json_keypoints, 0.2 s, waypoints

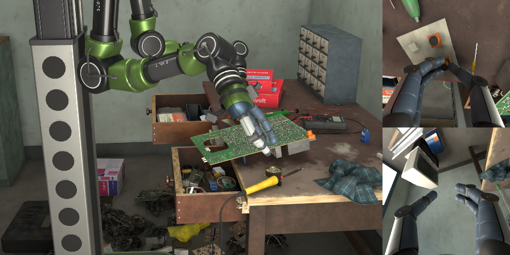R 405 -465 225, 55 -15 -82, 26 96 0, 34, tips 0 -26 145, 12 25 146, -12 25 146. L 445 277 36, 0 0 -100, 5 -100 0, 5, tips 0 11 146, 12 -11 146, -12 -11 147. Base. Camera 198 -1480 637, 4 94 -34, 100 -4 -1
{"right": {"points": [338.9, -446.9, 323.6, 397.6, -491.3, 225.1, 411.9, -439.2, 224.9], "thumb": [0.0, -26.3, 145.4], "index": [11.5, 24.7, 146.3], "middle": [-11.5, 25.0, 146.2]}, "left": {"points": [444.9, 276.6, 156.4, 445.3, 264.4, 36.4, 444.0, 289.4, 36.5], "thumb": [0.0, 10.9, 145.8], "index": [11.5, -11.1, 146.4], "middle": [-11.5, -11.2, 147.3]}, "base": [0.0, 0.0, 0.000]}

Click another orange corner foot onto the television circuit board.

{"right": {"points": [338.8, -446.8, 323.7, 397.5, -491.2, 225.2, 411.8, -439.1, 225.0], "thumb": [0.0, -26.1, 145.3], "index": [11.5, 24.8, 146.3], "middle": [-11.5, 25.1, 146.1]}, "left": {"points": [445.6, 277.3, 180.3, 446.0, 267.5, 60.3, 444.9, 287.5, 60.3], "thumb": [0.0, -3.0, 139.1], "index": [11.5, -1.8, 142.7], "middle": [-11.5, 0.5, 142.4]}, "base": [0.1, 0.0, 0.000]}
